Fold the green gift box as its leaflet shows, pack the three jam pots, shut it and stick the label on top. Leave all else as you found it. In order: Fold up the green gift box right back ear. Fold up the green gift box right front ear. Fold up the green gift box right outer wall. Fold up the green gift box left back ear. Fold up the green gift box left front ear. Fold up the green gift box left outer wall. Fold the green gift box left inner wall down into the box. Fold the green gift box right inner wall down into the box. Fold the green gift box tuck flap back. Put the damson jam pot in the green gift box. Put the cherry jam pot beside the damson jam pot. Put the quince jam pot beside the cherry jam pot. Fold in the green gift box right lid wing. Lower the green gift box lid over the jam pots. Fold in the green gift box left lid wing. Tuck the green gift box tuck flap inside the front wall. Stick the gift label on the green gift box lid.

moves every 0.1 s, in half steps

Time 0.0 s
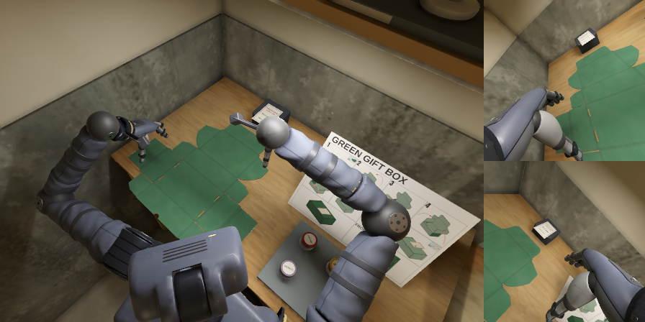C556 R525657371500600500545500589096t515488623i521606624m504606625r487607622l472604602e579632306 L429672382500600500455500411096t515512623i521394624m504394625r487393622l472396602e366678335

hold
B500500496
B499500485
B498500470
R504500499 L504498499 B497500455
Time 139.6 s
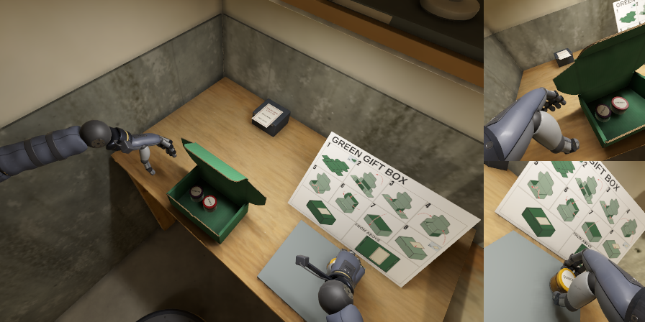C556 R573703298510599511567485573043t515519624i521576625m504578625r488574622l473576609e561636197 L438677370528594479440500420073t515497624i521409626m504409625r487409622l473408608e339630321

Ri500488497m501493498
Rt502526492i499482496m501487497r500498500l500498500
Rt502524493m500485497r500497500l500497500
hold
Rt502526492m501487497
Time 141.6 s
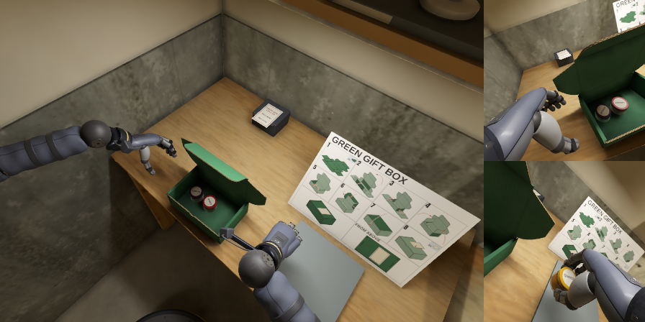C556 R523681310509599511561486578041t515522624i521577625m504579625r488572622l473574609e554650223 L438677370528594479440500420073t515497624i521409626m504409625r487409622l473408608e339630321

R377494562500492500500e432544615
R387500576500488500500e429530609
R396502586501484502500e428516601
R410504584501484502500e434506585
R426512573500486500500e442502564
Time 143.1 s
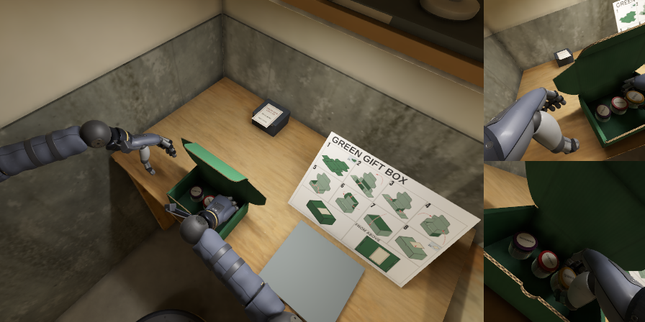C556 R485705339508599512549486586042t515522624i521577625m503579625r488572622l473574609e526664253 L438677370528594479440500420073t515497624i521409626m504409625r487409622l473408608e339630321

Rt500498500i500502500m500502500r500503500l500503500
Rt500497500i500503500m500503500r500504500l500504500
Rt500496500i499504500m500504500r500505500l500505500
Rt500491500i499505500m500505500r500509500l500506500
Rt500493500i500502500m500501500l500506500
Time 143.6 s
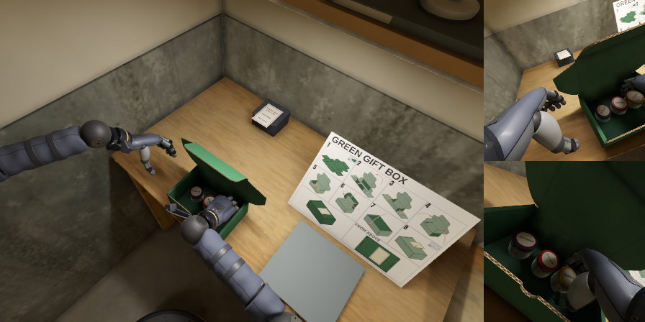C556 R485706339508599512549486586053t515516624i521582625m503585625r488578622l473580609e526664253 L438677370528594479440500420073t515497624i521409626m504409625r487409622l473408608e339630321

Ri500499500m501497500r500504499
hold
Ri500499500m500498500
hold
hold
R500486500i500501500m500501500r500501500l500501500 L506502494509520502500t500497500m500501500r500503500l500502501
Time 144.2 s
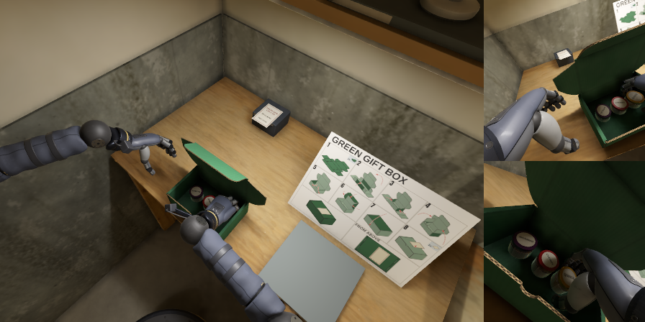C556 R485706339508599512549486586056t515511624i521582625m504582625r487582621l473584609e526664253 L438677370528594479440500420073t515497624i521409626m504409625r487409622l473408608e339630321

R500470500t500498500i500502500m500502500r500502500l500502500 L515502487520540502500t500489500i500504500m500503500r500505500l500504501
R500460500 L520502483528556504500t500495500m500505500
R500454500t500498500i500502500m500502500r500502500l500502500 L522504483535566506500t500496500i500504500m500505500r500505500l500505500
R503438497 L525504480539576505500i500504500m500505500l500503500
R506424494t500499500e517474514 L525504478542582506500t500496500i500504500m500505500r500505500l500504500
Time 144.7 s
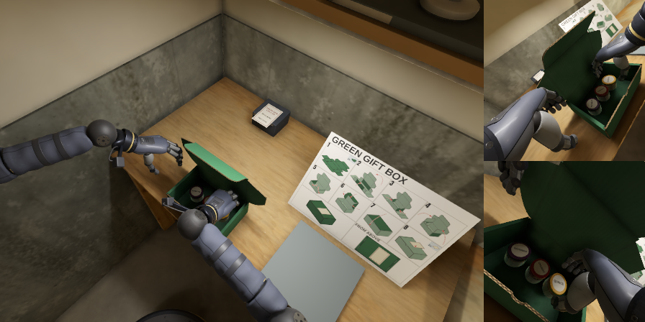C556 R485694339508599512549486586060t515510624i521584625m504584625r487585621l473588609e527661255 L442678366516598494407513465060t515490624i521414626m504415625r487416622l473415609e343632323

R512432490501500502500t500499500i500501500m500501500e521474508 L524504476544584506500i500504500m500505500
R521446485501500504500i500500501m501500500 L523504478544584506500t500496500i500504500m500505500r500505500l500505500
R537460470502504512500i500499500m501500500 L521506479539578505500t500497500i500505500m500504500
R553468455502506520500t500502500i500500499r500499500l500499500 L519508482535568504500t500496500i500505500m500505500r500505500l500504500
R566476442502508529500t500501500i500499500m499499500 L516508483528554504500t500496500i500505500l500503500
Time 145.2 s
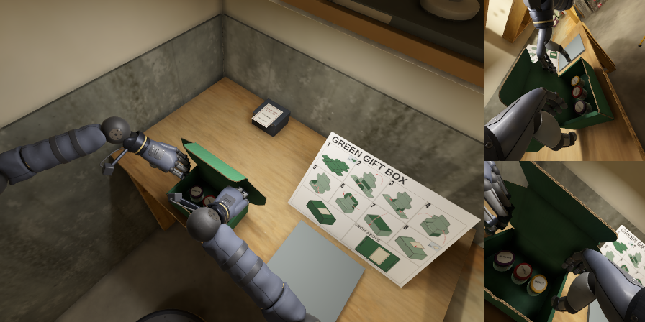C556 R493679332499599514552489584061t515509624i521584625m505585625r487585621l473587609e536658249 L448680361517596520409508542047t515484624i521422626m504423625r487422622l473421609e351635326

R573480436504510534500t500501500m499500500l500499500e567494402 L513510488522542504500t500496500i500502500m500501500r500505500l500505500e517498509
R569484439507510536500i500499500m500499500e564486393 L508512491515526502500t501487498i500507499m500504499
R563486447508508533500m500499500 L503514497506514500500t500496500i500506500m500505500r500505500l499505500
R550486464508504527500 L499524498t500497500i500505500
R543488485511502522500i500501500m500501500 L498536501t499499501i500504501m500504501r500505500l500505500
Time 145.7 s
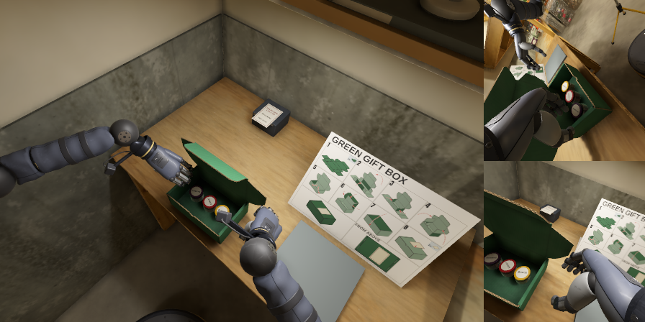C556 R509675317471593521560501580059t515510624i521583625m504584625r487584621l473586609e551654222 L451684360522594527421500562032t515476624i521430625m504429625r487429622l472427609e354636327

R550490512515502521500m500501500 L498544501i500504500m500504500
R563492535517500520500t500499500i500501500r500501500l499501500 L500544500t500495499i500504499m500502499r500505500l500505500
R570492552516498518500i500501500 L500536500t501485496i500509497m500505498
R571492560515498516500t500498500i500501500m500501500r500502500l500502500 L501528502t500496500i500505500m500505500r500505500l500505500
R560494559512500511500i500501500l500501500 L501522502i500502501m500503501
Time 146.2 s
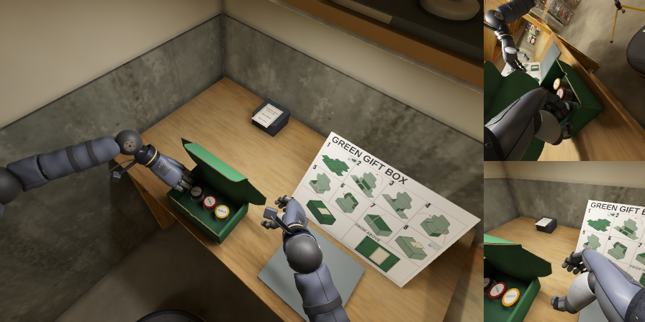C556 R526672328454582533559500581061t515509624i521585625m504585625r487585621l472588609e554651215 L450694360521594527421500562014t515466623i521439624m504435624r487436622l472434609e355640325

R545498553507500504500 L500518500t500507502i500501501m500503501r500505500l500504500
R531498553 L499512498i500503500m500504500r500503500l500503500
R520500551 L499506498t501495499m500501500r500503500l500503500
R504500541 Lt501483496i500506498m500502499r500502500
R490502530 Lt500495500i500503500m500505500r500503500l500503500
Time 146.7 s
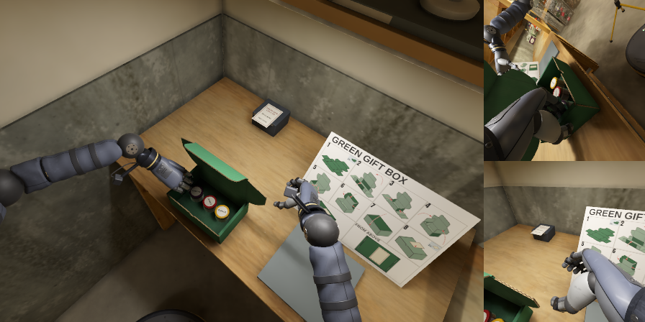C556 R533671341452580536559499581062t515508624i521585625m504585625r487586621l472588609e552651226 L450697360521594527421500562010t516466623i521442625m504439625r487441622l473439609e356642325

R478506523 Lt499504501i500502501m500504500
R472510519 Li500498501m500504501r500506500l500505500
R472510517e489506520 Lm500505500r500506500l500505500
R476508516 Lt500501500m500505500r500501499l500505500
R485504511 Lt500497499i500502499m500501499r500503499
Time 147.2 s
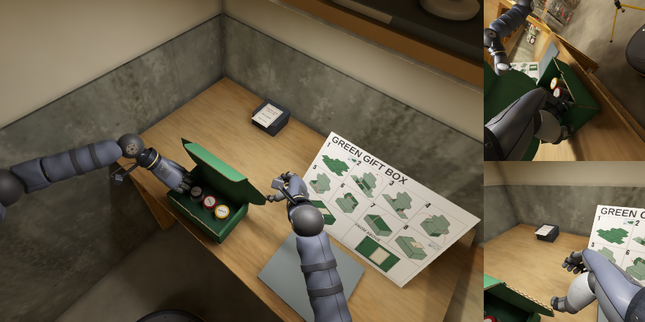C556 R527673347453581536559499581062t515508624i521585625m504585625r487586621l472588609e549654232 L451697359521594527421500562011t515469624i521441626m504446626r487446622l473446609e356641325

Lt502485496i500509497m501503498r501503499
Lt503475491i499514495m501506496r501503499
L498500501t503472489i499514495m501508496r501506498
L500502500i499512495m500508496r501506497
L500508500i499513495m500509496l500501500
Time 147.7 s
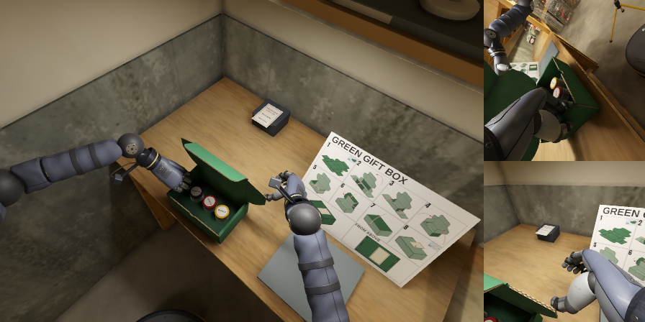C556 R526674347453581536559499581062t515508624i521585625m504585625r487586621l472588609e548654232 L450697360522594527421500562004t515465624i520446624m504446625r488446622l473447609e356642325

R499500498 L500516500
R496500493502500499500 L500518500i500512495
R488500487505500496500 L498520501501500502500
R476500476510500493500
R466502464515500489500
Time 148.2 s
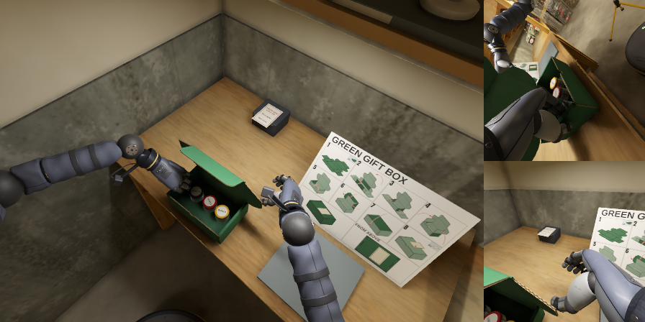C556 R522673343456580541559491580062t515509624i521585625m504585625r487586621l472588609e548656228 L450697360522593528422500562004t515465624i521446624m504446625r488446622l473448609e356642325

R460504464515500489500
R458506473512498490500
R455504491503494495500
R451504504494488502500t500497500
R451500517489486503500t501496500
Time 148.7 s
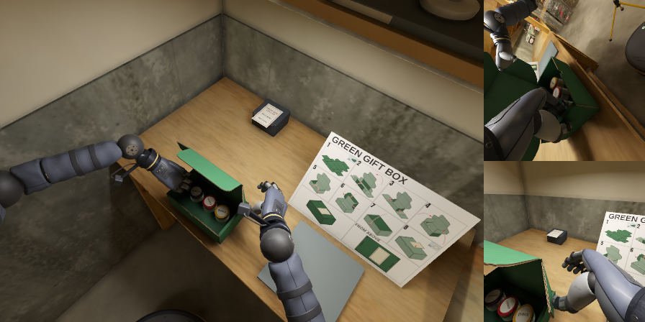C556 R510674338457580541554485583060t513511624i521585625m504585625r487586621l472588609e546660224 L450697360522593528422500562004t515465624i521446624m504446625r488446622l473448609e356642325

R456496526489484503500t502500500i500499500r500497500l500497500
R464494526490482503500t502505500i500497500m500499500
R472496519490482501500t503511500i500494500m500497500r500495500l500496500
R477498515492484500500t503519498i500490500m500494499
R481500514496486499500t503520497i500489499m500492499r500495500l500495500
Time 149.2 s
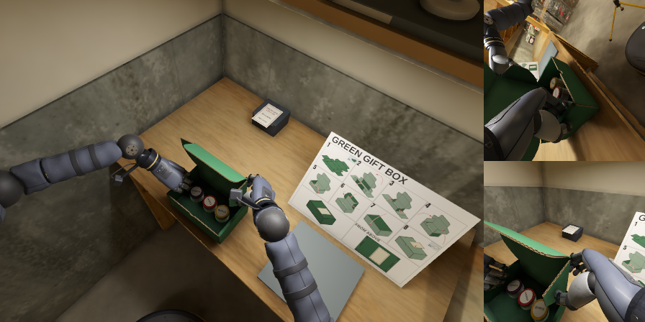C556 R502673342451583527539493592041t514524623i521577625m504581625r487581621l473583610e545657234 L450697360522593528422500562004t515465624i521446624m504446625r488446622l473448609e356642325

R486500515498492507500t503521495i500488498m500491499e502492514
R488502514500498515500t501493501i500501500m500498500r500497500l500498500
R491506511505504524500t501494502i500500501r500493500l500494500
R491510511510508533500t502501500i500497500m500501500 Lt504473488m501507497r500504498
R494510508512510532500t502504500i500497500
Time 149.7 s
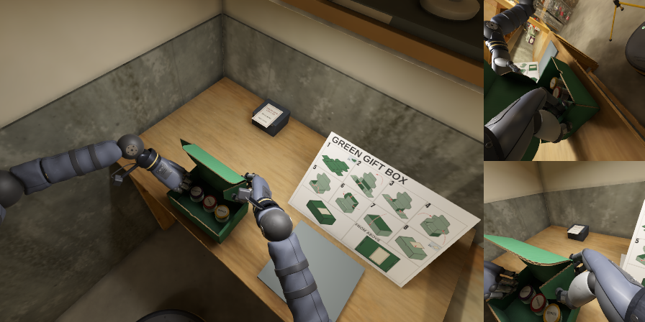C556 R498673345436570532542497591033t514527623i521573625m504577625r487572621l473575610e544659234 L450697360522593528422500562004t515465624i521446624m504446625r487446622l473448609e356642325

R494508508510512526500t502504500i500497500r500498500l500498500
R494508508505514517500t502503500i500497500m500499500r500498500l500498500
R495506510503516510500t502504499i500496499m500498500l500498500
R497506509500520506500t501505499i500496499m500497500r500498500l500498500
R498506509497522505500t501506499i500496499
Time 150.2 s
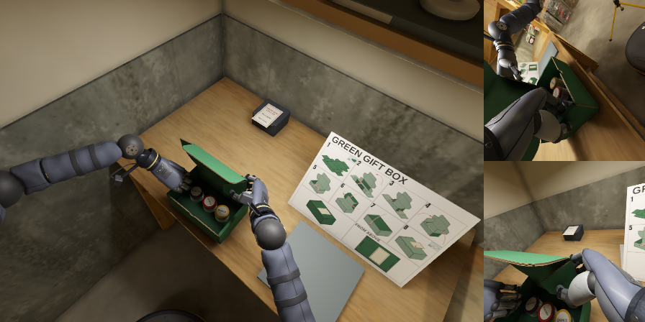C556 R497674346434560544555499583026t514531623i521569624m504574624r488570621l473572610e539666230 L450697360522593528422500562004t515465623i521446624m505446625r487446622l473448609e356642325

R498504509495522504500t501506499m500498500l500499500
R498504509495524504500t501506499i500496500m500498500r500499500l500498500
R500504508495528506500t501506499i500495500m500497500r500498500
R500504506494530506500t501506499i500494499m500497500l500498500
R501504504494526506500t500507498i500494498m500496499l500497500
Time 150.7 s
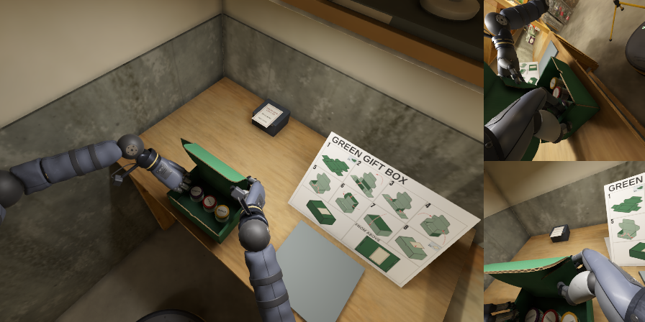C556 R497674348442559556573506568015t515537622i521564624m504570624r488569621l473570610e529673232 L450697360522593528422500562004t515465623i521446624m505446625r487446621l473448609e356642325

R501504504495522506500t500508498i500494499m500496500r500497499l500499500
R504504501t500509497r500496499l500498499
Rt501509497m500497499
R504504501t501509497i500496499m500497499r500496499l500497500
Rt501508497i500494498m500497499r500495499
R504502501498502501500t500509497m500497500
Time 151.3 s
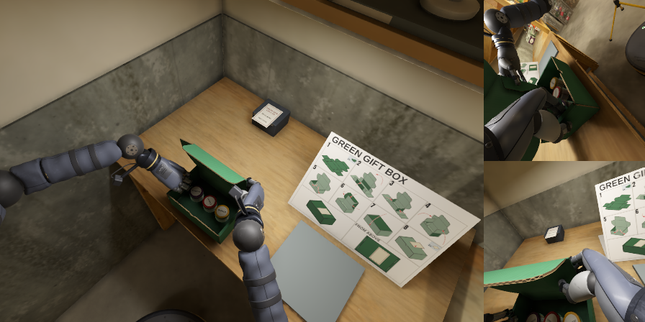C556 R498674348445559560577508563006t515542621i521560624m504565623r488567621l473568609e525676232 L450697360522593528422500562004t515465623i521446624m505446625r487446621l473448609e356642325

Rt500511496i499493498m500497500l501497500
Rt501512495m500497499r500494498
Rt501514495i499492498m500496499l501497499 L498518501t503480493i499509496m500506498r501504498
Rt501515494 L498508501t501493498i500503499m500502499r500501499
Rt502516494i500491497m500495499 L499496502t500501500i500499500m500499500r500499500l500499500
Rt502518492i500490496m500494498r501494498 L499474502t500502500i500498500m500498500r500498500l500497500
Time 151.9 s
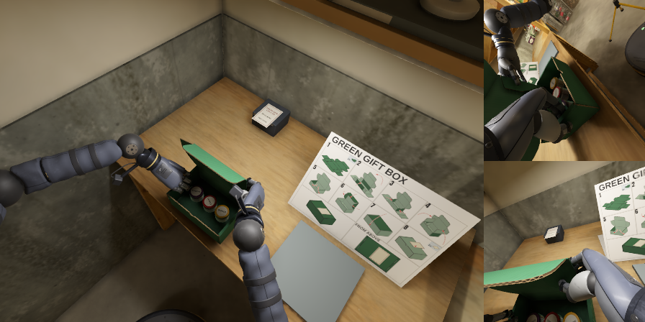C556 R498674348446559560578509562004t514542621i521559624m504563624r487567621l473566609e525676232 L450697360521594527422500562006t515466624i521445625m504445626r487445622l473448609e356642325

Rl500499500 L500452500t500500499i500501500m500500499r501500500l500499500
Rt501517493i499489496 L500444500t500501500i500500499m500500499r500499500l500498500e492472509
L498452501498496499500t500504500i500496500m500495500r500495500l500495500e492474509
Rm501494498l501499500 L490462509487484500500t500513501i500485501m500489500r500486500l500485500
Rt501518492 L483472520477470499500t500504501i500493501m500493501r500492500l500489500
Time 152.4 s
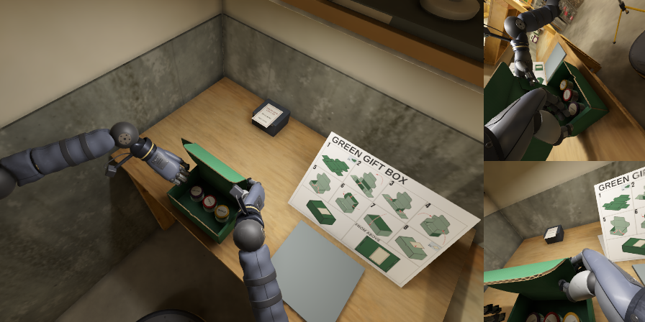C556 R498674348446559560578509562004t514542622i520558624m504563624r488566621l473566609e525676232 L449684361520595525418502558019t515472624i521438625m504438625r487438622l473440609e354636326

L476476530466454498500t500509500i500489500m500489500r500489500l499487500
L467480537455442497500t500501500i500497500m500495500r500497500l500494500
L461482543449432497500t500510500i500489500m500489500r500490500l500488500
L461482545446428495500t500502500i500497500m500497500r500497500l500496500
Rm500493497r500494498 L463482545446428493500t500508500i500491500m500491500r500491500l500491500e475486493
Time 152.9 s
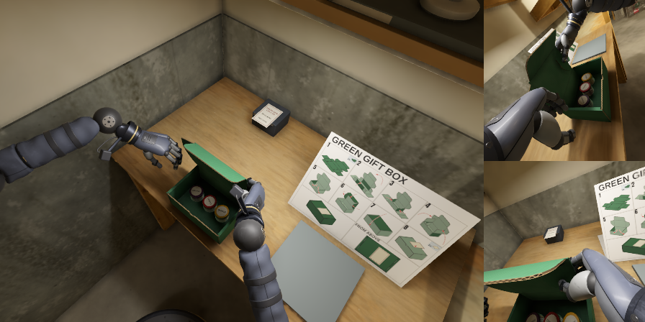C556 R498674348446559560578509562003t514542622i520558624m505563624r488566621l473566609e525676232 L440679370518598493402518500041t515481624i521425625m504425625r487425622l473423610e348634325

L469482543448430493500t500502500i500497500m500497500r500497500l500497500
L484480551452434492500t500508500i500492500m500492500r500492500l500494500
L504480561455438491500t500503500i500498500m500498500r500497500l500498500
L534478590459440489500t500508500i500493500m500493500r500493500l500495500
L560480609463444488500t500503500i500497500m500497500r500497500
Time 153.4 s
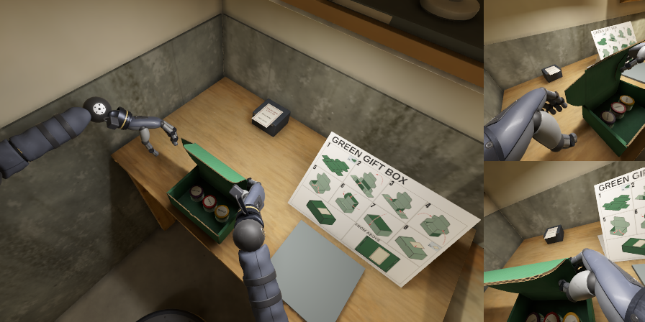C556 R498674348446559560578508562003t514542622i520558624m504562624r488566621l473566609e525675232 L440672386539586467424510436056t515489624i521418625m504418625r487417622l473416610e351632327

L573488601477462492500t500505500i500495500m500495500r500495500l500495499
L573496574491484497500i500497500m500497500l500496499
Rt501517493i500489496 L564500533l500498500e587484518
L554504498
L544510478l500500501
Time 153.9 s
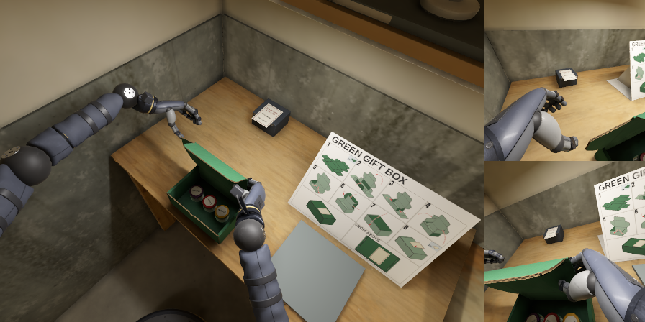C556 R498674348446559560578509562003t514542622i521558624m504562624r488566621l473565609e525675232 L458671401549580465436505423065t515493624i521413625m504413625r487412622l473410609e376630333

L539514469
Rm500492496 L523512480
hold
L500500500
hold
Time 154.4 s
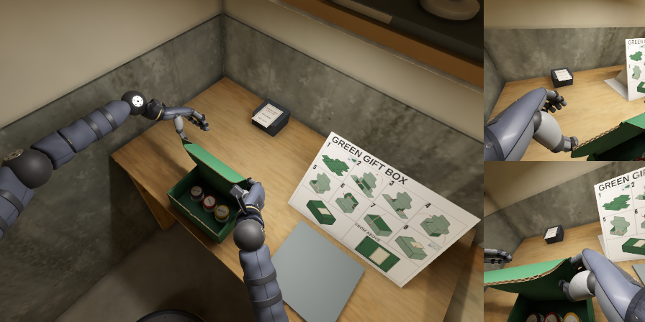C556 R498674348446559560578509562003t514542622i521558624m504562624r488566621l473565609e525675232 L463673397548580465436505423066t515493624i521413625m504413625r487412622l473411609e376631333

L497500497
L488502483
L479502467
L475504458502502499500
L479504452503502497500t501502500
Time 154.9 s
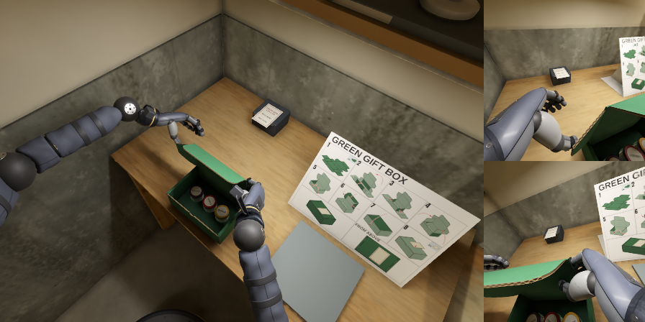C556 R498674348445559560578509562003t513541622i521557624m504562624r488566621l473565609e525675232 L459673390549580466436507424064t515492625i521413625m504413625r487412622l473411609e366633331

Ri499491497r500494498 L493502450501506498500
L508500450501510502500
R502504501 L521498452499514504500t501504500e497492503
L530496455497516503500t502504500e511490507
L535490464497518503500t502504500
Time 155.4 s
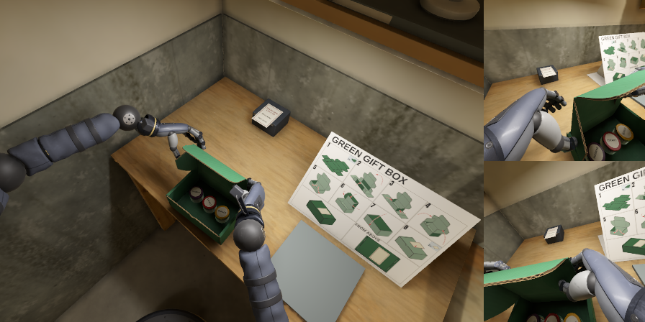C556 R498674348445559560578508562003t513542622i520558624m504562624r488566621l473565609e525675232 L462673377543581460427505432066t513494624i521413625m504413625r487412622l473411609e361632330

R499504498501502498500 L533486471499518504500t504503500
R493508490515500487500 L512492471512512492500
R483510478528500477500e480524449 L491502469526506475500t505501500
R474516468538502467500e463536432 L472512464538502466500t505500500
R471522467545502463500 L469516461542500460500
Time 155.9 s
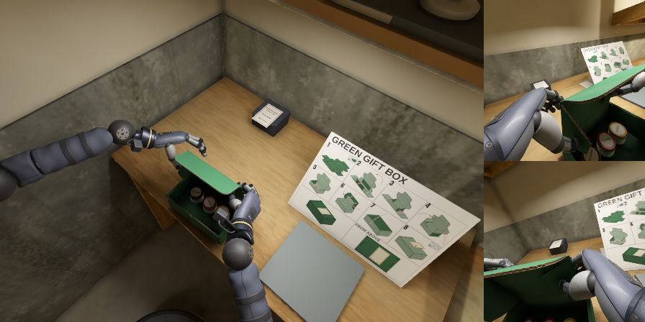C556 R495675344457552574577478561003t514543622i520559625m504562624r488566621l473565609e521680222 L462673369554580474425532442068t515496624i521413625m504413625r487412622l473412609e354638326

R474528468547500463500 L472524463542502460500t503499500
R477530473548500465500t500515494i500488496m501491496 L476528468543502462500
R479532479543502468500 L480532475538500466500
R482534482535502471500 L482532481532500469500
R485534486523500478500t499515494i499487495m500490495r501494498 L486526488524500476500t501499500
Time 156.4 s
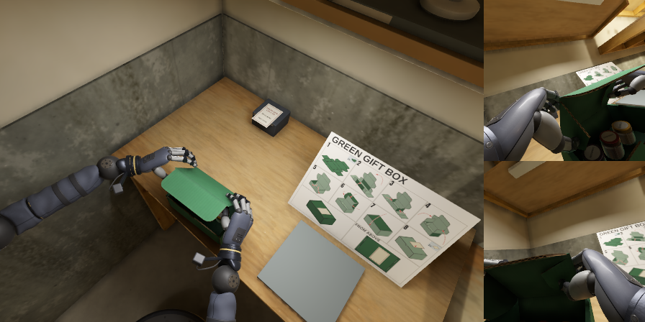C556 R491680338469530590563436544003t514543622i521559625m505562624r488565621l473565609e485690207 L457679362577563499441571462067t516495624i521413625m504413625r487412622l473412609e346663304

R489526493509500489500 L493516498513500488500
L501506502
Lt500498501
Lt500497501
R499510504498502501500
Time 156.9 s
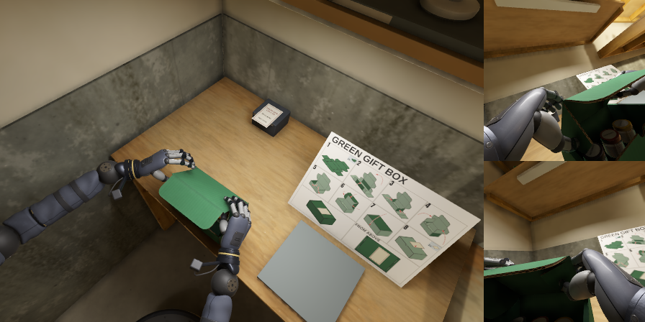C556 R490681337469529591561432542003t514543622i521559625m504562624r488566621l473565609e474689207 L456680362579561501443575465068t516496625i521413625m504413625r487412622l473412609e348668299

Le508510493
Lt500497500e523524480
Lt501496500e535536471
Le543538468
Le549538468
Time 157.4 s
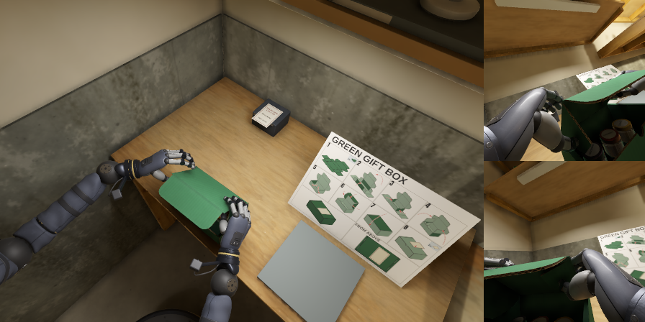C556 R490681337470529591561432542003t514543622i521559625m504562624r488566621l473565609e474689207 L456680362579561501443575465067t515494625i521413625m504413625r487412622l473412609e355675294

Le555536467
Le559532467
Le564528470
Le546518480
Lt501497500
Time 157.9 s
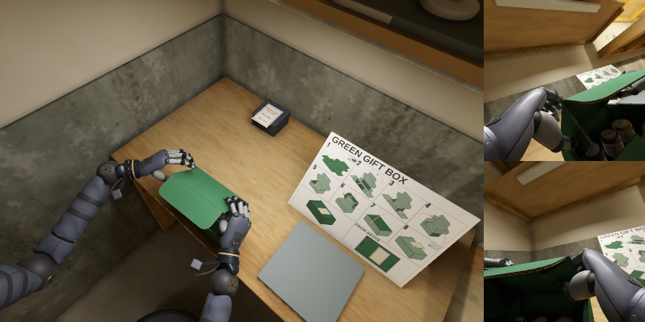C556 R490681337470529591561432542003t514543622i521559625m504562624r488566621l473565609e474689207 L456680362579561501443575465066t515494625i521413625m504413625r487412622l473412609e369683286

hold
hold
L484492515
L464482528t501498500r500502500l499500500
L459468525500494506500t501494500i500503500m500502500
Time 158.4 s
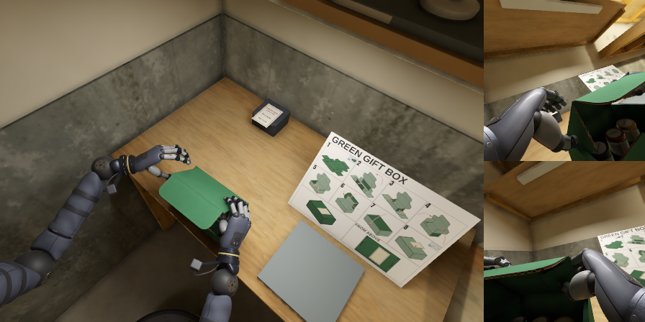C556 R490682337470529591561432542003t514543622i521559625m504562624r488566621l473565609e474689207 L451677365579561502443574464064t515492624i521413625m504413625r487413622l473413610e368682288

L460456514498486515500t500489500i500507500m500504500r500504500l500503500
L461438497498476528500t501480498i499512499m500507499l500502499e433480506
Rt499515494m500489495l501499500 L464426479497468539500t499501500i500501500m500501500r500504500l500501499e430474509
L482430462499462544500t499507500i500499500m500502500l499500499e458478513
R502508506 L503444449499462544500t499509500l499500498e503492518
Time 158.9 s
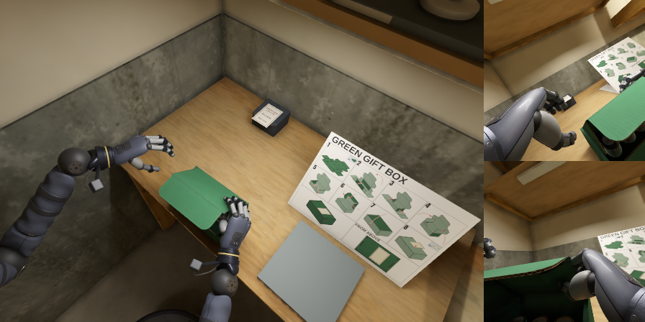C556 R490682337470529591561432542003t514542622i521558625m504562624r488566621l473565609e474689207 L442661360552583519434554447052t515486624i521419625m504418625r487418622l474419611e354676291

L541458429500464540500t500503500m500502500l499498498e559506524
L575470410499464538500e607512530
L585482416499474525500e616512523
L582496431500486513500e595510504
L570514447e567512488
